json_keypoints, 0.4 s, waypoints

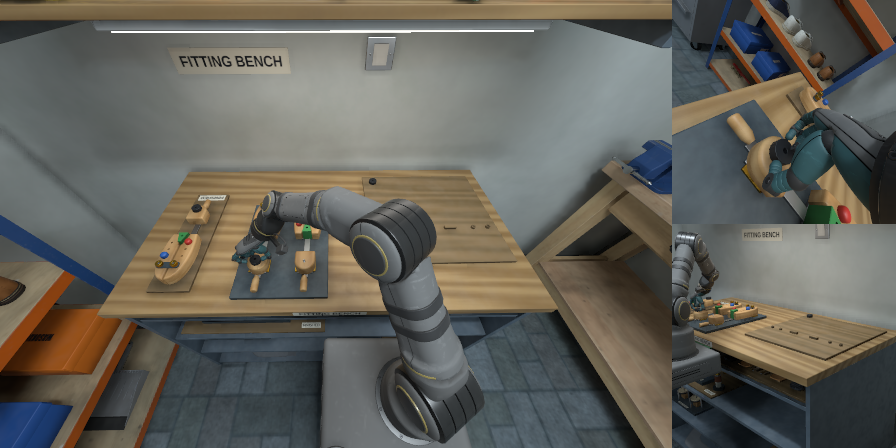R 364 388 56, 1 -1 -100, -19 98 -1, 22, tips 14 15 90, 13 64 91, 5 36 63. Base. Head 0 49. Camera 17 159 623, 65 0 -76, 0 -100 0
{"arm": {"points": [362.8, 389.2, 176.0, 367.6, 367.7, 56.3, 359.9, 408.8, 55.9], "thumb": [13.6, 15.5, 90.3], "index": [13.4, 63.5, 91.4], "middle": [5.4, 36.4, 62.5]}, "base": [0.0, 0.0, 0.000], "head": [0.001, 0.862]}

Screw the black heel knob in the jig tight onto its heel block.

{"arm": {"points": [363.4, 389.7, 175.7, 381.9, 379.1, 55.7, 344.8, 399.1, 55.6], "thumb": [14.0, 15.1, 90.4], "index": [13.1, 63.5, 91.4], "middle": [5.5, 36.4, 62.6]}, "base": [0.1, -0.1, 0.000]}
